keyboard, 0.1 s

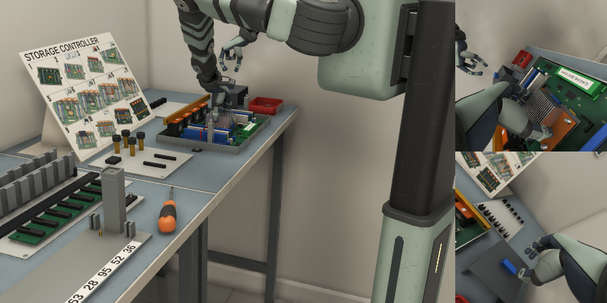R 19 347 1709, -1 100 1, -94 -1 35, 28, tips 12 19 104, 20 60 105, 5 59 105, -8 34 56. L -7 435 1440, 0 100 -1, -40 -1 -92, 64, tips 13 -1 105, 17 -78 105, 4 -77 105, -11 -76 102. Base. Camera 481, 1 36 93, 100 -2 0

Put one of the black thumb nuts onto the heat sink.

L> r5 x1
